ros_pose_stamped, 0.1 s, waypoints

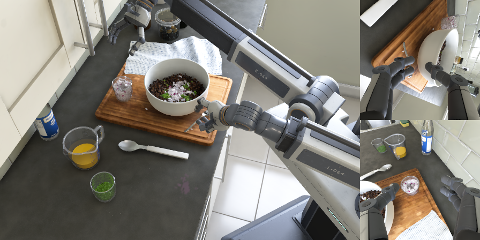R 466 -694 1109, 72 32 -61, 40 -92 0, 80, tips 0 -49 145, 12 48 147, -12 48 147. L 349 -340 1034, 14 -74 -66, 7 -66 75, 20, tips 0 19 145, 12 -18 147, -12 -19 147. Camera 788 359 1979, -30 -57 -76, -89 46 0
right_pose: {position: {x: 0.4663, y: -0.6936, z: 1.1088}, orientation: {x: -0.879, y: -0.184, z: -0.430, w: 0.090}}
right_gripper: {position: 0.0805}
right_thumb: {thumb_x: 0.0000, thumb_y: -0.0494, thumb_z: 0.1454}
right_index: {index_x: 0.0115, index_y: 0.0482, index_z: 0.1468}
right_middle: {middle_x: -0.0115, middle_y: 0.0480, middle_z: 0.1467}
left_pose: {position: {x: 0.3486, y: -0.3401, z: 1.0341}, orientation: {x: 0.909, y: 0.061, z: 0.050, w: 0.409}}
left_gripper: {position: 0.0201}
left_thumb: {thumb_x: 0.0000, thumb_y: 0.0187, thumb_z: 0.1453}
left_index: {index_x: 0.0115, index_y: -0.0185, index_z: 0.1469}
left_middle: {middle_x: -0.0115, middle_y: -0.0187, middle_z: 0.1467}

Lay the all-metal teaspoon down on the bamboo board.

right_pose: {position: {x: 0.4663, y: -0.6935, z: 1.1088}, orientation: {x: -0.879, y: -0.184, z: -0.430, w: 0.090}}
right_gripper: {position: 0.0806}
right_thumb: {thumb_x: 0.0000, thumb_y: -0.0497, thumb_z: 0.1454}
right_index: {index_x: 0.0115, index_y: 0.0486, index_z: 0.1468}
right_middle: {middle_x: -0.0115, middle_y: 0.0484, middle_z: 0.1467}
left_pose: {position: {x: 0.3471, y: -0.3311, z: 1.0929}, orientation: {x: 0.901, y: 0.060, z: 0.050, w: 0.428}}
left_gripper: {position: 0.0203}
left_thumb: {thumb_x: 0.0000, thumb_y: 0.0186, thumb_z: 0.1452}
left_index: {index_x: 0.0115, index_y: -0.0181, index_z: 0.1468}
left_middle: {middle_x: -0.0115, middle_y: -0.0182, middle_z: 0.1465}
